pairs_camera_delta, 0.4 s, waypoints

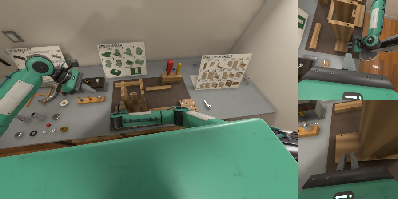R -216 89 771, -15 -16 97, 97 -19 12, 15. L -306 -45 535, 48 40 78, 14 84 -52, 0. Base. Head -9 58. Camera 761, 0 -52 -85

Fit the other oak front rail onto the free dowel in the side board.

R: position x=+0 y=-2 z=-4 rotation rx=-0.2 ry=+0.1 rz=-0.1 grip=+6 | L: position x=+0 y=+0 z=+0 | base forward=+0 left=+0 turn_left=+0.0
